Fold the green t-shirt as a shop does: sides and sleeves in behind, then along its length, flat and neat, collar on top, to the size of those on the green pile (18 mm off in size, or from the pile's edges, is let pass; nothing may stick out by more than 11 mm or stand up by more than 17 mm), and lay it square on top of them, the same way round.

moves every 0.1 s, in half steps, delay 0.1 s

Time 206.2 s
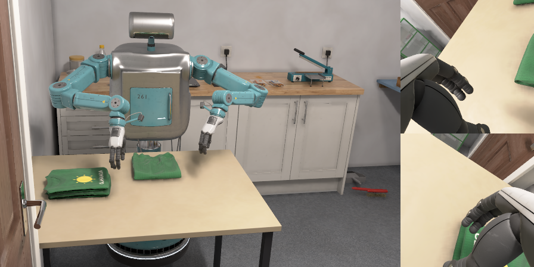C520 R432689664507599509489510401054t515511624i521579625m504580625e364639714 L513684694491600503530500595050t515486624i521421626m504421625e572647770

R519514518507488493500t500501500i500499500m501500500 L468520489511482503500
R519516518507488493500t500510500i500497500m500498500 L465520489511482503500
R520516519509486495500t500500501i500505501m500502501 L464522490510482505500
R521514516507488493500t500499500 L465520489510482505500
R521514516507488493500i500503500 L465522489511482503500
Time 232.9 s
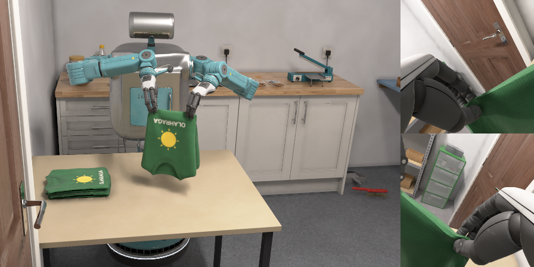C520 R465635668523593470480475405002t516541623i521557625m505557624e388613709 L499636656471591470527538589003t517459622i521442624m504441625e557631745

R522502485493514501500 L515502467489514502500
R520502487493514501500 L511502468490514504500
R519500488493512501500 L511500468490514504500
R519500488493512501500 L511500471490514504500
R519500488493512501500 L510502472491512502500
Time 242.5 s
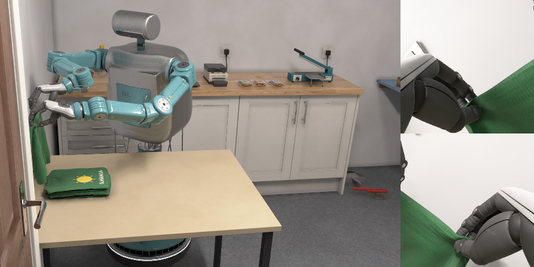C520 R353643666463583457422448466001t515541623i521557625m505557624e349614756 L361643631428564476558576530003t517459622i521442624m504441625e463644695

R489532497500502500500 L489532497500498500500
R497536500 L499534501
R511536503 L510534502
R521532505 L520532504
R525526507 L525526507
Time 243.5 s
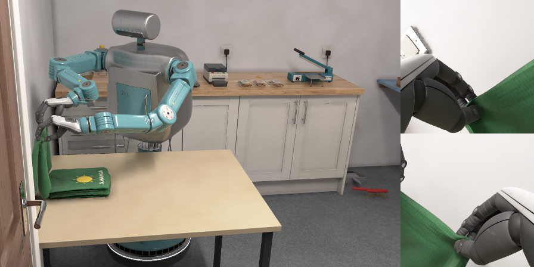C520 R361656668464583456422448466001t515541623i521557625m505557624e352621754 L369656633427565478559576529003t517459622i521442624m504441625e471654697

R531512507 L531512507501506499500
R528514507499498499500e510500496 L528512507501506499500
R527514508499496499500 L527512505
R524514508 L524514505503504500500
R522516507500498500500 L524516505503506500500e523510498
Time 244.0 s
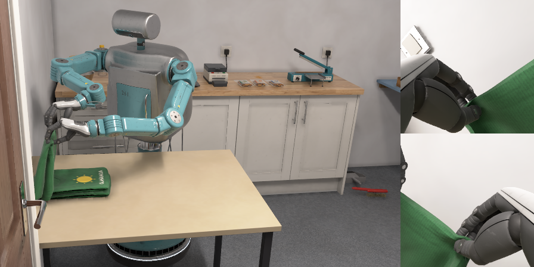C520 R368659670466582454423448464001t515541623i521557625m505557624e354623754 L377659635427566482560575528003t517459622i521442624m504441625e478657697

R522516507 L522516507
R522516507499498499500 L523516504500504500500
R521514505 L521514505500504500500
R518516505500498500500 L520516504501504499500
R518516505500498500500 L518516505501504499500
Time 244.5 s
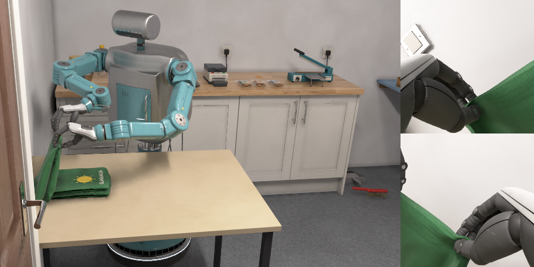C520 R373663671467582453423448464001t515541623i521557625m505557624e356626752 L382663636426566485562574526003t517459622i521442624m504441625e483660697

R518516505e506522500 L517516503
R517514503499498499500e506528500 L517514503500502500500
R514514503e504526502 L514514503500504500500
R514514503499498501500e504522502 L514514503
R514514503499498501500e506522500 L514514503501502499500
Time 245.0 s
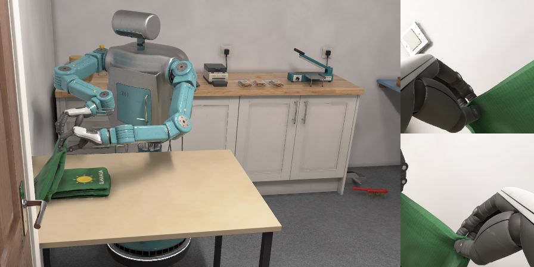C520 R378667672468582452423448463001t515541623i521557625m505557624e358632752 L386667637426566488563574524003t517459622i521442624m504441625e485663699

R511512503e504522502 L514512503501502499500
R511512503500498500500e504520502 L511512503
R511510503e506522503 L510510502500502500500
R510510502e506520503 L510510502
R507510502499500499500e504516502 L507508502500502500500
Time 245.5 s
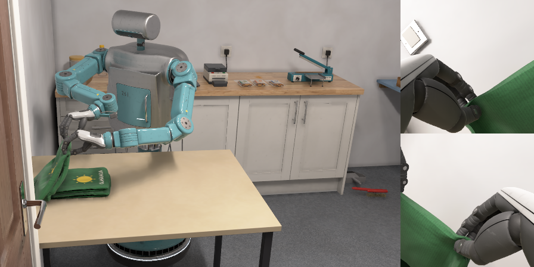C520 R381670673468581451424447462001t515541623i521557625m505557624e359637753 L389670638426567489563574524003t517459622i521442624m504441625e487664699

Re501510501 L504506502
hold
hold
hold
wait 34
R506504500 L504504502
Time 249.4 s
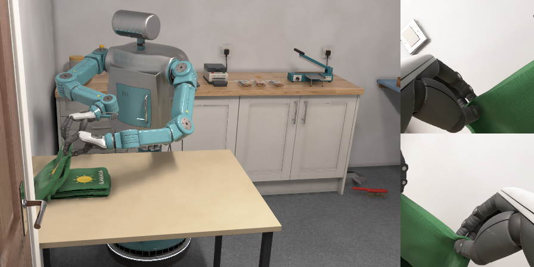C520 R381671673469581451424448462001t515541623i521557625m505557624e359638753 L390671638426567489564574524003t517459622i521442624m504441625e488664700

R510508502500498500500 L510508502
R514512503 L513512502501502499500
R515512505e508520503 L515514502
R517514506500498500500e511526503 L517514503501502499500
R518516505e511524503 L520516504501504501500
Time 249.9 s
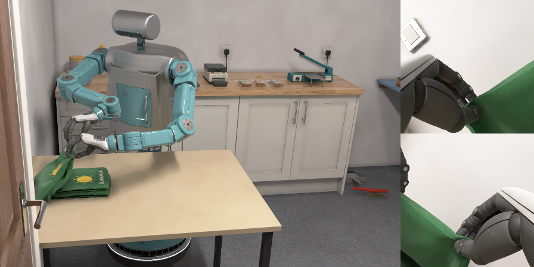C520 R385674674470581450424448461001t515541623i521557625m505557624e361642753 L393674639427568491564573523003t517459622i521442624m504441625e490666701

R521520505 L521518505501504501500
R522522507499498499500 L522522507501504499500
R524522505e514524503 L522520507
R525522507497498500500e517532506 L525522507501504499500
R525524507e520530506 L527524505
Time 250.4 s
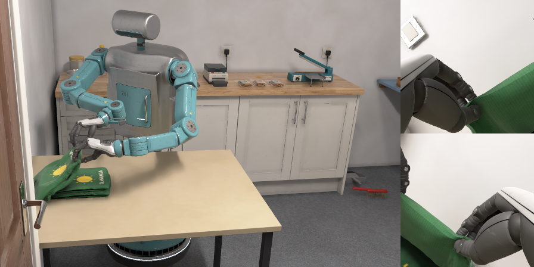C520 R390679675471581449424448460001t515541623i521557625m505557624e365648754 L399679640427568494565572522003t517459622i521442624m504441625e493668702

R527524508500496500500 L527524505500504500500
R527524508e520524506 L528526507501504499500
R528526507499496499500e522532509 L527524505501504499500
R528526507 L528526507501504499500
R528526507499498499500 L528526507501506499500
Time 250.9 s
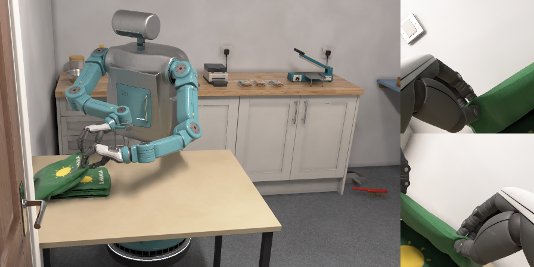C520 R398686677473581448425448459001t515541623i521557625m505557624e371655756 L406686642427569497567572521003t517459622i521443624m504441625e497670705

R527526508497498500500e521526508 L527526505501506499500
R527526508499496499500e522532512 L527526505
R525526507e519526512 L525526507501504499500
R524524505499498499500e518518508 L524522505501504499500
R522524507497498500500e519522509 L522522507501504499500
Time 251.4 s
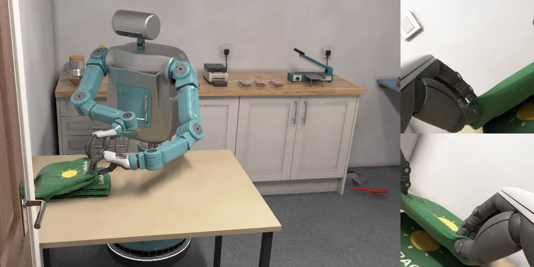C520 R404692679474580446426448458001t515541623i521557625m505557624e376661758 L413692644428569501568571519002t517459622i521443624m504441625e499672706

R522522507e521526514 L521522505501504499500
R520518506500498500500e519520512 L521520505500504500500
R518518505500498500500 L520518504500504500500
R517518503 L517516503
R515516505499498499500 L514516503501502499500
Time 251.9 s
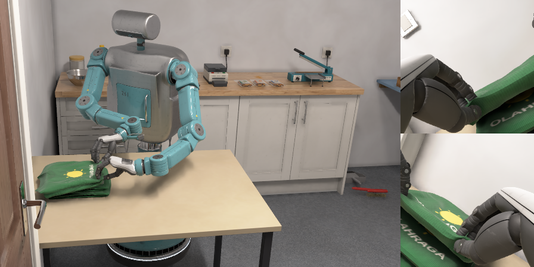C520 R409697680475580445426448457001t515541623i521557625m505557624e381665760 L418697645428569503569571517002t517459622i521443624m504441625e500673707

R514514503 L513514502
R511510503500498500500 L510510502
R507506502e508508506 L507506502
hold
R500502500
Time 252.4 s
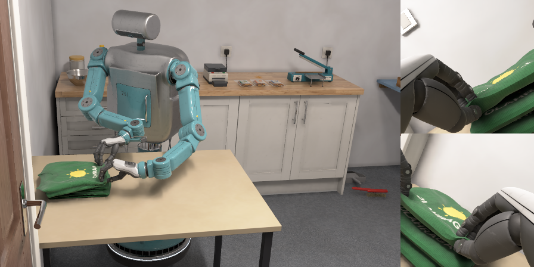C520 R412699681476580445427448456002t515540623i521556624m505557624e383667761 L420700645428570504569570517003t517459622i521443624m504441625e501673707

hold
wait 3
R496494498 L496494498
R493488498 L493486498
R489482497m500496499 L489480500
R489478497501502499500 L487478498500500497500
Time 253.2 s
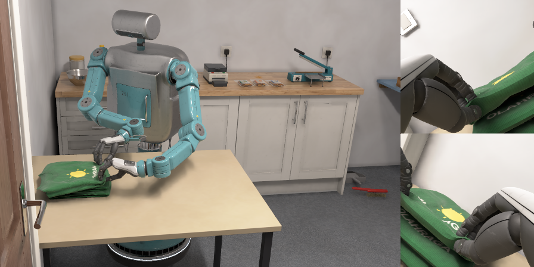C520 R410697680476580445427448456001t515541623i521556624m505557624e382667761 L419697645428570504569570517002t517459622i521443624m504441625e501672707

R486474497 L486476497
R486474497 L486474497500498497500
R483472497 L485472498
R483468497501502499500 L483468497500498497500
R482464495 L482466495
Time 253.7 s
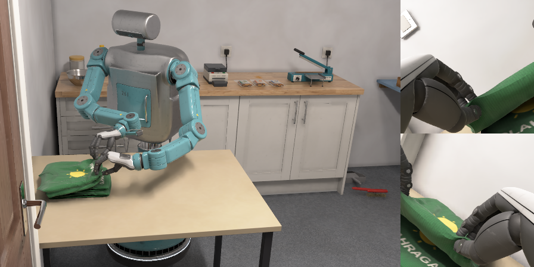C520 R406690679476581446426449457001t515541623i521556624m504557625e378664760 L415690644430572503571568518002t517459622i521443624m504441625e501670705

R482464495 L482464495500498497500
R482464495501502499500 L480462496502498496500e503480483
R482460495e481478488 L480460496
R479458495501502499500e475468485 L480458494502498496500
R479458495e472460485 L479458495
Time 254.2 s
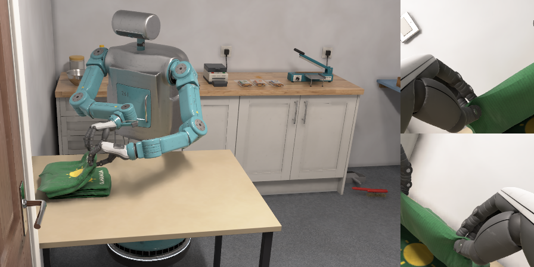C520 R401680678476582447425450457001t515540623i521556624m504557625e373659757 L410681643433574503573566520002t517459622i521443624m504441625e501666701

R479456495503502497500e472456485 L479454495500500494500
R478454493e472454485 L477454496500500494500
R476454495502500496500e471452486 L478454493502498496500
R478454493502500496500e472450488 L478454493502498496500
R479454495503500497500e476450489 L479454495502498496500
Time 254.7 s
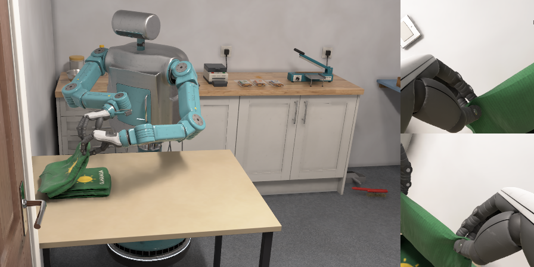C520 R396669677478583449423453457001t515540623i521556624m504557625e365647753 L404669642436577503575562521002t517459622i521443624m504441625e498659697

R482454495503502497500e481448491 L482454495500498494500
R485454495503502497500e482448492 L483454497502500493500
R489454497503500497500e485448492 L487452498502500493500
R490454498503500494500e486448494 L490454498503500494500
R493454498e490448495 L494454497502498496500
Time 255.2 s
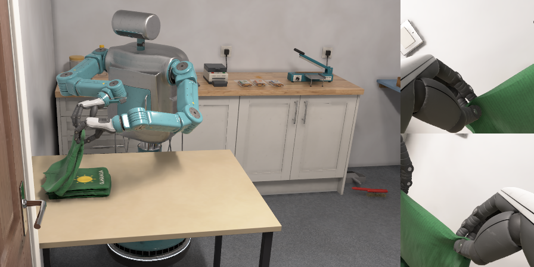C520 R392657676481585451421457456001t515540623i521556624m504557625e361634751 L401657641440580504579558522003t517460622i521443624m504441625e495651692

R494456500503500497500e492448497 L497458500500498494500
R494458500503500497500e493448498 L499458501500498494500
R494460500504500496500e493448501 L499458501503496494500
R494460500504500496500e494450503 L499460501503496494500
R494462500504498496500e493452504 L500464503502496496500
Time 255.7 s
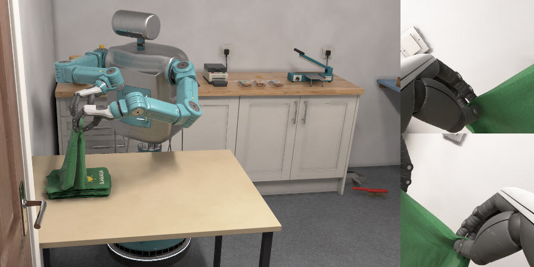C520 R391646676483587454420460455001t515540623i521556624m504557625e359620751 L400646641444583503581553525003t517460622i521443624m504441625e495643690

R494466500502498496500e490456507 L500466503502496496500
R496468501502498496500e493460507 L500468503502496496500
R497470503503498497500e497464506 L500470503500496494500
R496474501503500497500e497470506 L500472503502496496500
R496476501503500497500e497474506 L500476503502496496500
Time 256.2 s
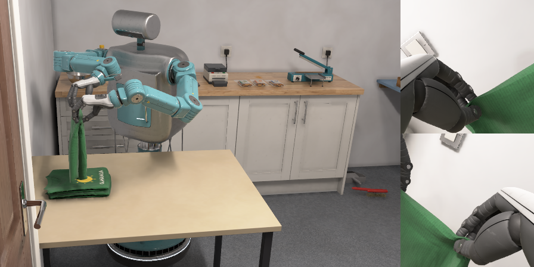C520 R390638676487588455419464453001t515540623i521556624m504557625e358610753 L400638642447585502582550529003t517460622i521443624m504441625e495638689

R496478501e495476507 L501480501
R499482501501498499500e500474506 L501482501500498497500
R500490500 L501488501
R500496500
hold
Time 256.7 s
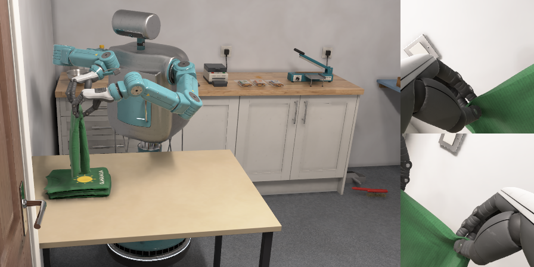C520 R389635677488589456419465452001t515540623i521556624m504557625e357606754 L401635642449586502582548530003t517460622i521443624m504441625e495635688

Ri500492497
hold
hold
Rm500496498
hold
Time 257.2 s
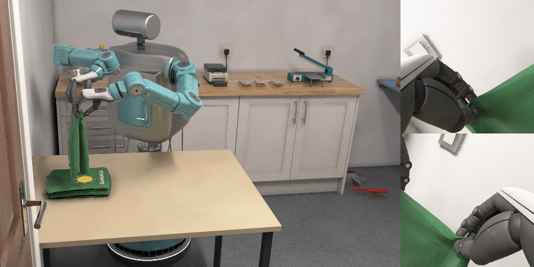C520 R389635676488589456419465452001t515540623i521556624m504557625e357606754 L400635642449586502582548530003t517460622i521443624m504441625e495635688

hold
hold
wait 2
B499500502
B496500508
B491501519
